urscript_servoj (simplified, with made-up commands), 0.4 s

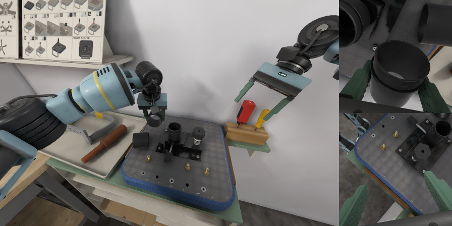R joints 147 53 -108 86 -42 91 -97, 488 -261 294, -14 49 -86, 76 61 23, 84. L joints 117 16 -80 77 -100 95 -120, 595 64 173, 21 -1 -98, 1 100 -1, 62. Torso joints 436. Base. Head 0 35. Camera 186 0 485, 82 0 -57, 0 -100 0
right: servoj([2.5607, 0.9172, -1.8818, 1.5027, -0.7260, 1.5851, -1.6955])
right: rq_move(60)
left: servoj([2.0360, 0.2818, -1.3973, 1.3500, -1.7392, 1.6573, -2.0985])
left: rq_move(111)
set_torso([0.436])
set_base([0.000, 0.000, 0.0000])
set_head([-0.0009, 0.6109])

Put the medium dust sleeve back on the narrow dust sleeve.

right: servoj([2.4631, 0.9316, -1.8561, 1.5394, -0.5974, 1.3566, -1.4779])
right: rq_move(42)
left: servoj([2.0447, 0.2389, -1.3455, 1.2578, -1.6490, 1.7497, -1.6804])
left: rq_move(134)
set_base([0.000, 0.000, 0.0005])
